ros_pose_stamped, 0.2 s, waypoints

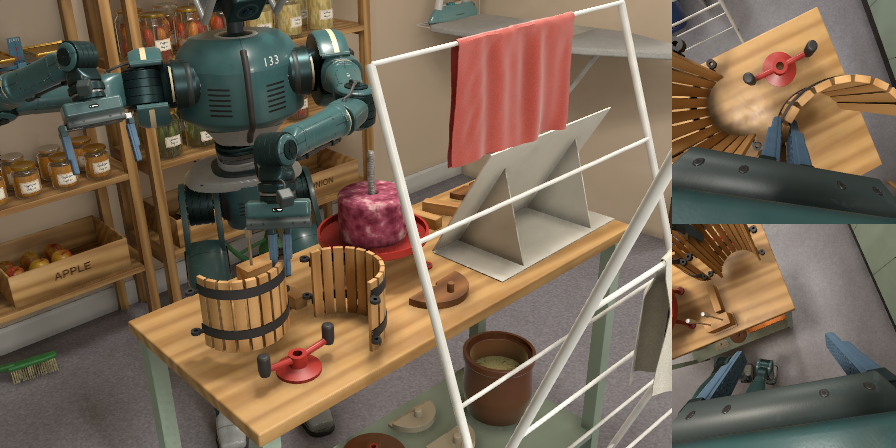R 342 -317 283, 40 11 -91, 26 -97 0, 110. L 632 -42 142, 29 -8 -95, -26 -97 0, 9. Base. Camera 1794 -238 768, -88 23 -42, 27 96 -5
right_pose: {position: {x: 0.3421, y: -0.3175, z: 0.2825}, orientation: {x: -0.969, y: -0.127, z: -0.210, w: 0.027}}
right_gripper: {position: 0.1100}
left_pose: {position: {x: 0.6324, y: -0.0423, z: 0.1422}, orientation: {x: 0.980, y: -0.130, z: 0.149, w: 0.022}}
left_gripper: {position: 0.0091}
base: {forward: 0.0000, left: 0.0000, turn_left: 0.000}

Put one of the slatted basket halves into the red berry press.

right_pose: {position: {x: 0.3423, y: -0.3170, z: 0.2819}, orientation: {x: -0.969, y: -0.129, z: -0.210, w: 0.028}}
left_pose: {position: {x: 0.6254, y: -0.0230, z: 0.2218}, orientation: {x: 0.979, y: -0.132, z: 0.153, w: 0.021}}
left_gripper: {position: 0.0000}
base: {forward: -0.0001, left: 0.0000, turn_left: 0.000}
